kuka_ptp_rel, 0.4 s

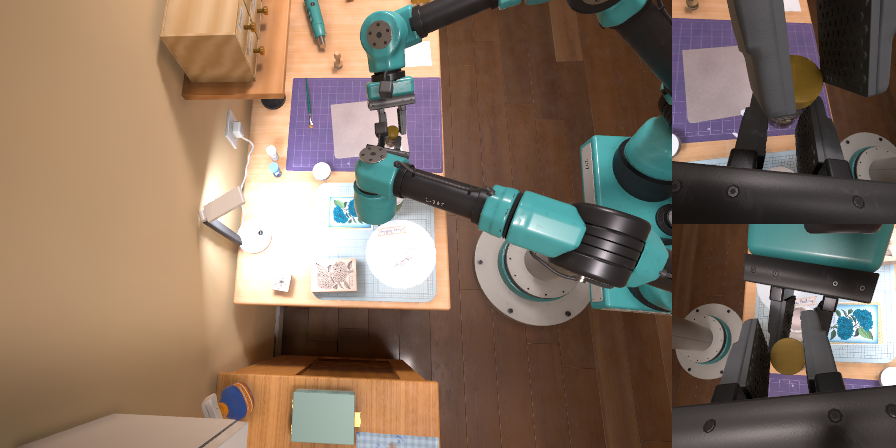R joints 0 47 69 -149 -78 -111, 722 -79 342, -18 76 -62, 98 22 -2, 27. L joints -15 56 58 46 70 80, 726 -69 290, -13 -87 -47, -99 15 0, 23. Camera 755 340 1118, 9 -25 -97, -99 -9 -7

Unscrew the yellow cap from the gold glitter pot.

R: PTP_REL {A1 -0.91, A2 7.21, A3 -14.81, A4 -5.26, A5 -18.23, A6 -5.44}
R: GRIP(0.0)
L: PTP_REL {A1 -0.38, A2 7.68, A3 -15.90, A4 -3.36, A5 18.87, A6 -0.53}
L: GRIP(0.0)
